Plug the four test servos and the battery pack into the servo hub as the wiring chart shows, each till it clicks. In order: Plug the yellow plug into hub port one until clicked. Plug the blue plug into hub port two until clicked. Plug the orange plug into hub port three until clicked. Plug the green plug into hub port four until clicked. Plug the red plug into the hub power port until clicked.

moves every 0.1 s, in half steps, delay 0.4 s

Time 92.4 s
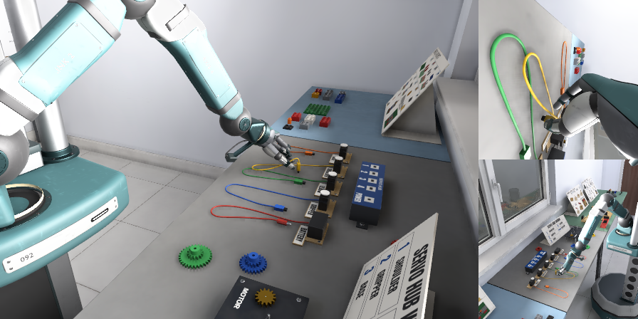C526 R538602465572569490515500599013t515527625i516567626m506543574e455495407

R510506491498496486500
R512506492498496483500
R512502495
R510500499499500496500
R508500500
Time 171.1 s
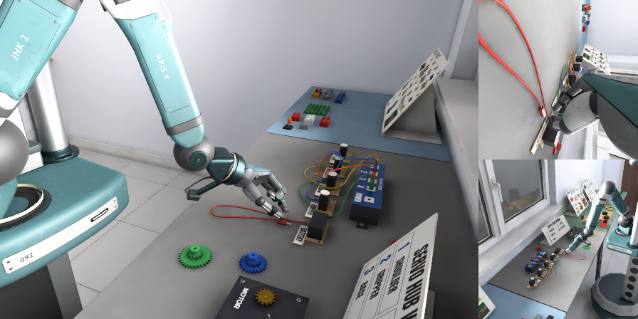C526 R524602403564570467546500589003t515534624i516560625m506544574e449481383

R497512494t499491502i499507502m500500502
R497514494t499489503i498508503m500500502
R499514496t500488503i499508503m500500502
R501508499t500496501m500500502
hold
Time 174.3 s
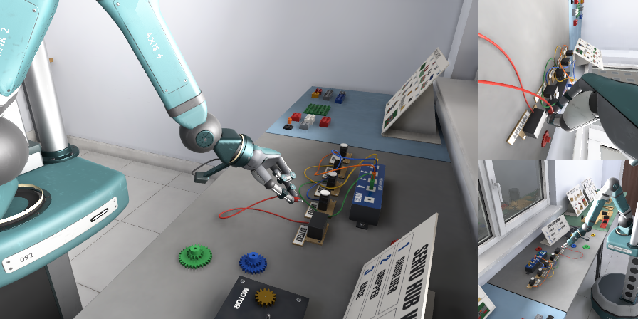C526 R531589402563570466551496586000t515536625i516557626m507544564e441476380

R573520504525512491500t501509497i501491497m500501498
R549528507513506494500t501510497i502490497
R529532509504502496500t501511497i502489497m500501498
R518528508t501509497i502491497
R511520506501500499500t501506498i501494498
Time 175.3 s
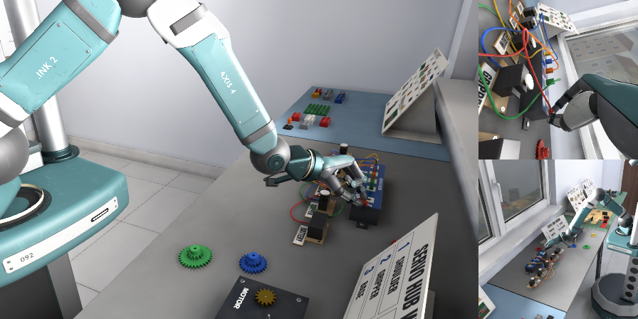C526 R567594404564574478566462565000t515537624i517557626m507545563e465493382

R500502500t501504499i501495499m500500501
R500506503m500500501
R501508504
R501508504m500500501
R501510504
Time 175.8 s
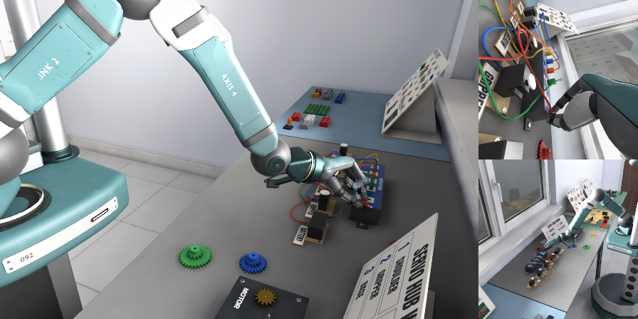C526 R567595405564574478566462565000t515536625i516557626m507544566e465494383

R501512504500500500500
R501512504
R503510503
R501508501499500501500
hold
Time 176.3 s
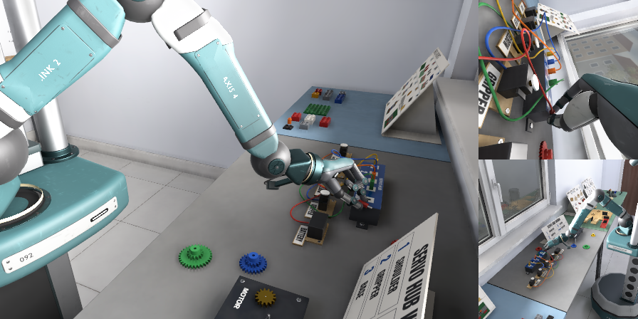C526 R567596405564574479566461565000t514536625i516557626m507544567e466495383

hold
R499504499
R497500497
hold
R499500499
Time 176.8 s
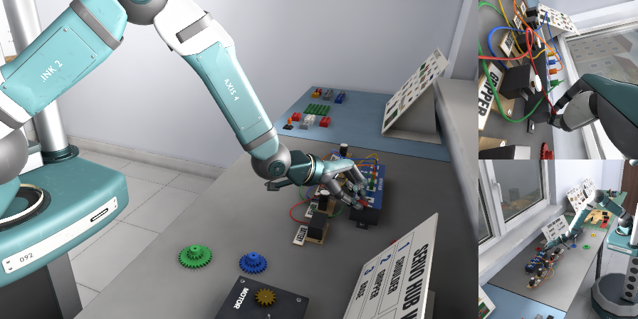C526 R567597406565573479565461565000t514536625i516557626m507544568e467495383

hold
hold
Rt502506498
R500498500t502507498i501494498
R499490496505504506500i501493498m500500499
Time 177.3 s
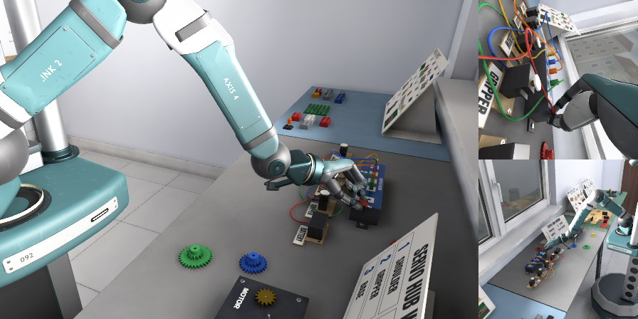C526 R567597405564574478566462565000t515536625i516557626m507544568e466495383

R499480496508506515500
R498466513496500528500m500500498
R495456534484490542500
R493452549476484548500t501508497i501492497
R493458555472478552500t501510497i501491496m500500498
R497472559471476551500t501511497i501489496
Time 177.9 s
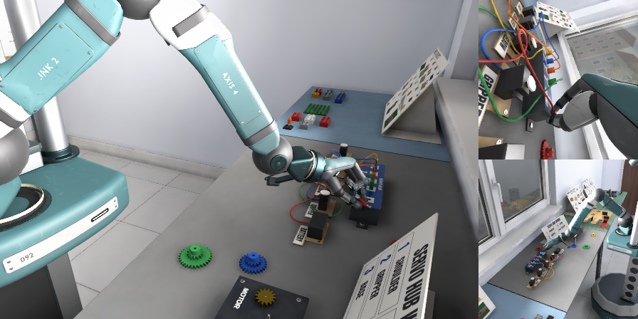C526 R567595405560577479569463562000t516536625i516557626m507544567e465493382

R500488562471474551500t501512496i502489496m500501498
R501506567471472551500t501513496i502487496
R504518564473472548500t501514495i502486495
R505532547478478539500m500500499
R506544530486486526500
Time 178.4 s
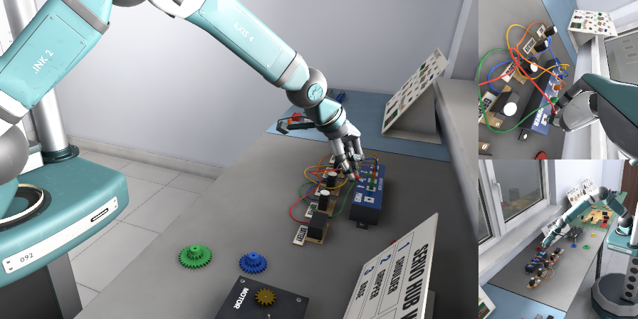C526 R565585417527590467564509576000t516536624i516557625m507544565e461490386

R508544512
R508540500498500504500
R512524495t501509497i502490496
R514508495500500497500t500506499i501493498
R510498496504496486500t500506498m499500501
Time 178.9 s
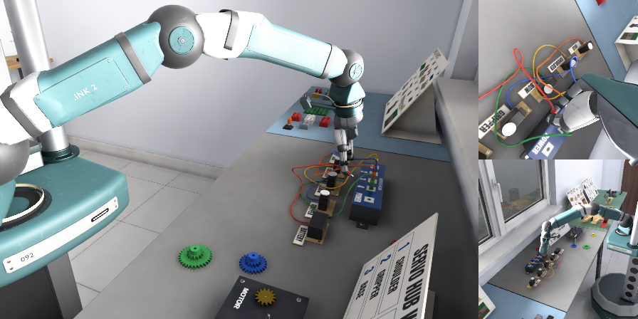C526 R565591430502587450536546581000t515537624i516557626m507545563e476516398

R504494496507492475500
R502492493509490468500t500508498i501492498m500499502
R500494492509488465500t500509497i502490497m500500501
R496494493509488462500t500508498i501492497
R495496494509490459500t500507498
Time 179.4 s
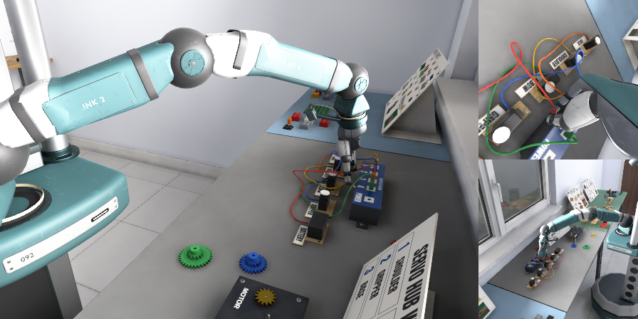C526 R568596430507587451536543583000t516536625i516557626m507545563e476516397

R496496493509492459500t500508498
R498498491509494459500t500509497i501491497
R499500493509494459500t500510497i501490497m500500499
R499500493509496462500t500504499i501496499
R500498492509498468500t500504499i501496499m500499500
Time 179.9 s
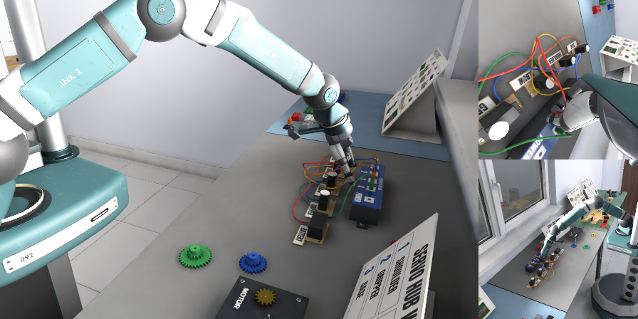C526 R569595428538583460539525589000t516536625i516557626m506545564e468501394

R502496493506498473500t499501501i500500501m500499511
R500486497502498485500t500502501i500499501
R496472501t500503500i500497500
R494458500501500501500t500506500i501495499
R502450493504504507500i501494498
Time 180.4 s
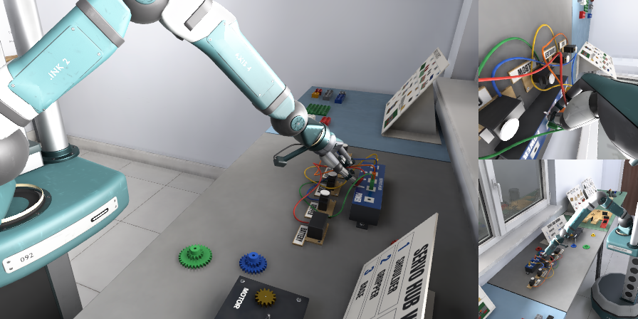C526 R569594426566568469540503592000t516541624i517552624m506545564e464496392

R508466482508510512500t500506499
R506488486507508510500t500506497m500500499
R502498496t501511496i501490497m500500497
Rt502515494i502485495
Rt502515494m500500497
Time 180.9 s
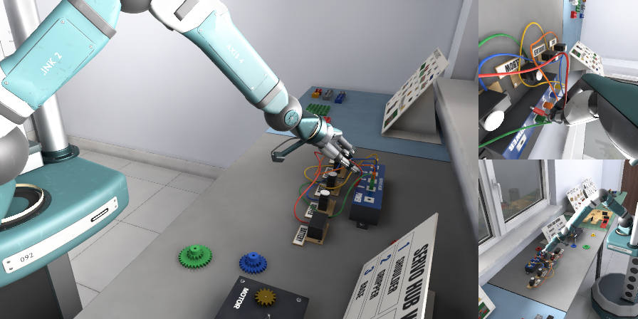C526 R569585426569566470541500591000t515541626i517552626m506544575e461491390

Rm500500497
Rt503517494i503485494m500500497
R500500500m500500497
Rm500500497
Rt503518494m500500497
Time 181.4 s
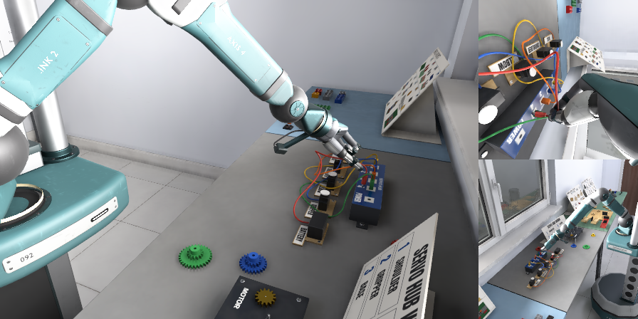C526 R570584424565569469544499590000t514542625i517550625m506544572e460491389

Rm500500497
Rm500500497
R500498500m500500497
R500490500m500501498
R500482500m500501498
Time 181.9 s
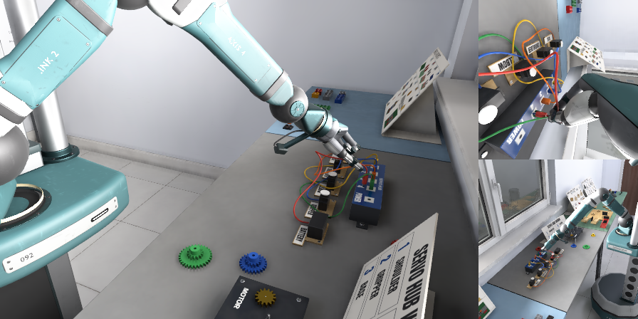C526 R570584424565569469544499590000t514540625i517549625m506544567e460491389

R499474499
R499472499
R500470497
R502472493500502500500
R501484483
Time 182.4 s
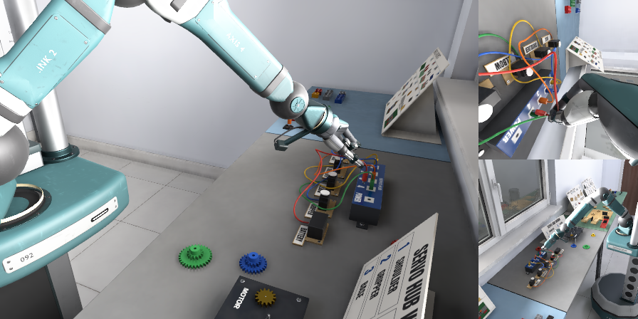C526 R570581424565569469544499590000t514541625i517549625m506545563e459490389

R498494474500504500500
R497496470500504500500
R499498469500504500500
R500502470500506500500
R500504473t503519494
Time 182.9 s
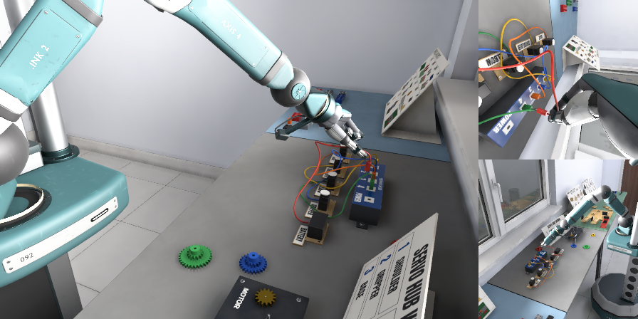C526 R570575422565569468545499589000t514541625i517549625m506545562e457487387

R500510479500504500500
R499516484
R500520492
R500522497
R500522500
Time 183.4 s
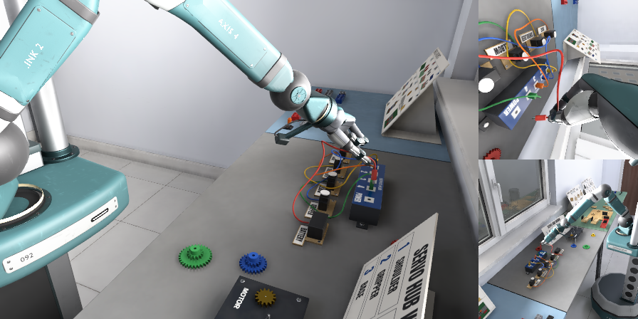C526 R569576414563569466549499587000t514541625i517549625m506545562e456485384

R500520500
R500516500
R500512500
hold
hold
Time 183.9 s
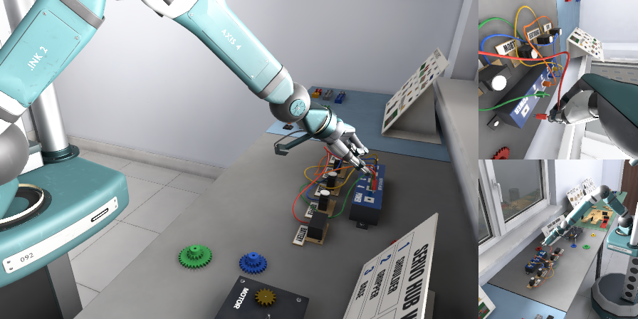C526 R569581413563569465550499587000t514541626i517549625m506545562e458487384

hold
hold
hold
R501504501
R503506506
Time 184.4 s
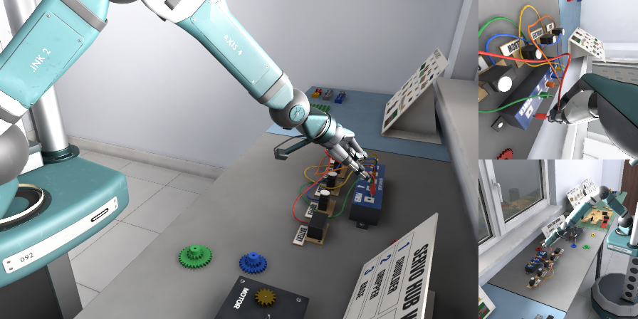C526 R569583413563569465550499587000t514541626i517549625m506545562e459488385

R504508507
R503508506
hold
hold
R500500500
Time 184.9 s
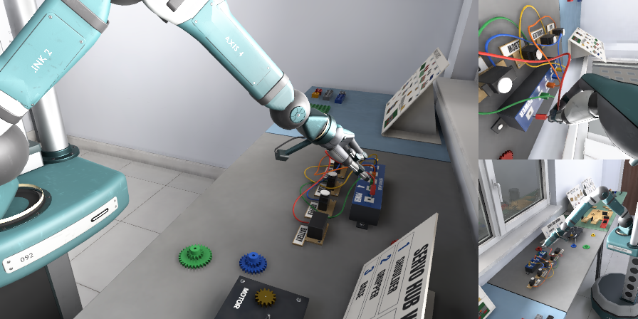C526 R570584414563569465549499587000t514541626i517549625m506545562e460489385

hold
hold
hold
R499500501
R497502500
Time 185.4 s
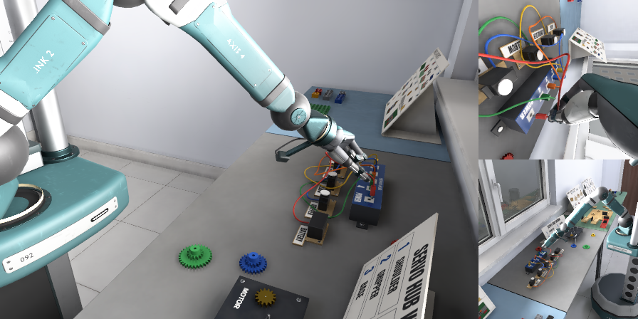C526 R570585414563570465549499587000t514541626i517549625m506545562e460490386

R497504500
R500504500500500500500
R500504500
R500504500
hold
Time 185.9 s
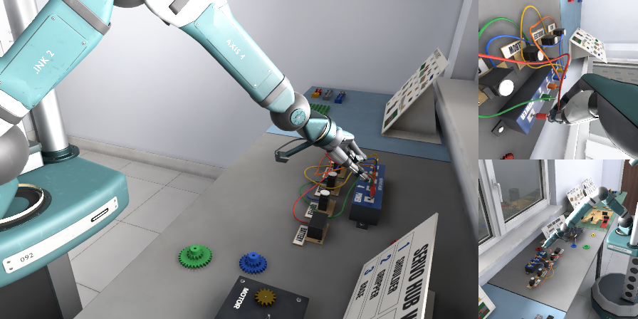C526 R570585414563570465549499587000t514541626i517549625m506545562e460490386

hold
hold
R500496500
R500492500
R497492500
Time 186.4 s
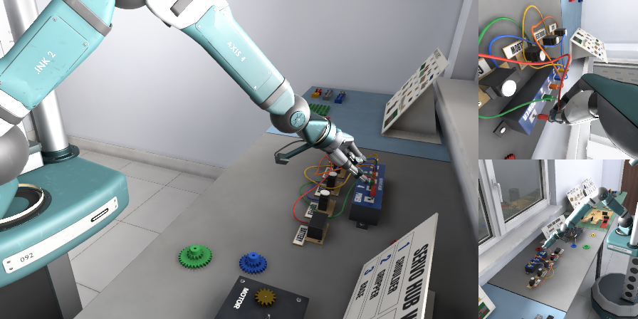C526 R570586414563570465549499587000t513541626i517549625m506545562e461490386

R494496500
R494498500
R496500501
hold
R499502499
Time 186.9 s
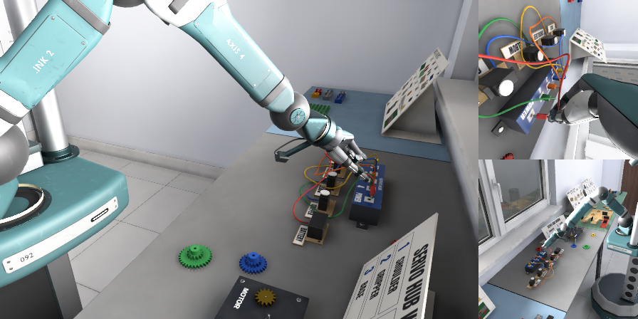C526 R570585414563570466549499587000t513541626i517549625m506545562e460490386

R499504499
R500504500
R500504500
R500504500
R500504500
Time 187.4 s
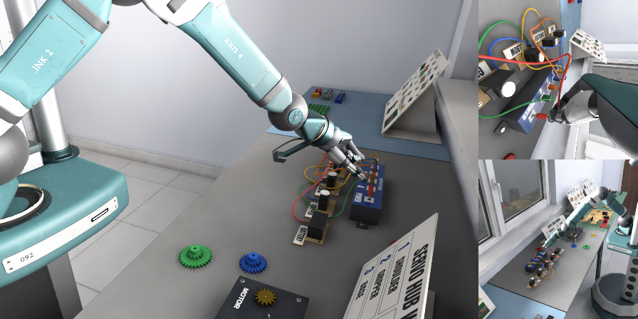C526 R569585414563570466549499587000t513541626i517549625m506545562e460489386

hold
hold
hold
hold
R500498500
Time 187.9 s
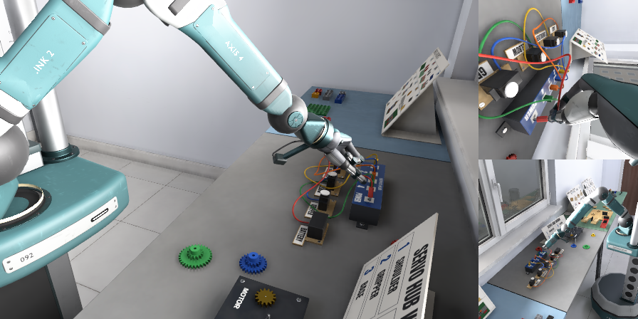C526 R569587414563570466549499587000t513541626i517549625m506545562e460490386

R500494500
R500494500
R500494500
R501494501
R500494503
hold
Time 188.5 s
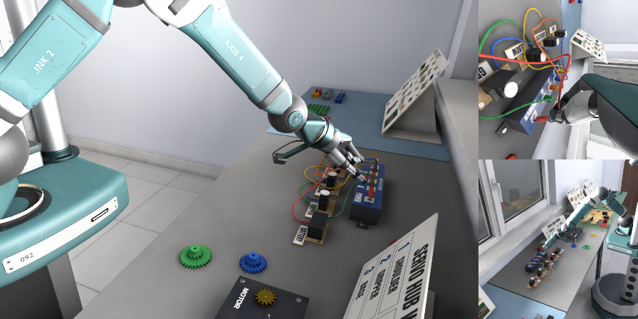C526 R569586414563570466549499587000t513541626i517549625m506545562e460490386

hold
hold
hold
R499500499
hold
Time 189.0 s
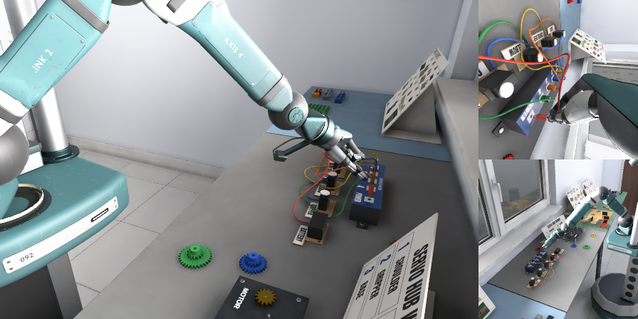C526 R569585415563570466549499587000t513541626i517549625m506545562e460489386

R499502499
hold
R500502500
R500502500
R500502500
